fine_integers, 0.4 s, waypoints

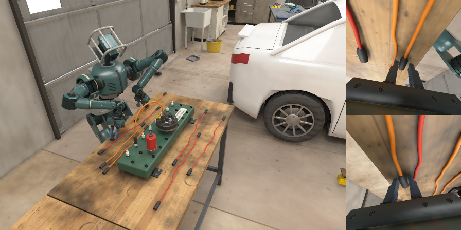R 381 -287 16, 13 -47 -87, 96 28 -1, 26. L 256 136 24, -15 49 -86, -96 -28 0, 25. Base. Camera 1547 -1019 990, -56 64 -53, 76 65 -2
38085,-28737,1550,16138,21668,-4363,2563,25565,13639,2425,-22070,16561,6072,2547,0,0,0

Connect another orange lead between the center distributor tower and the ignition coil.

38080,-28741,1449,16137,21680,-4350,2580,25602,13645,2398,-22067,16559,6082,2247,5,2,4
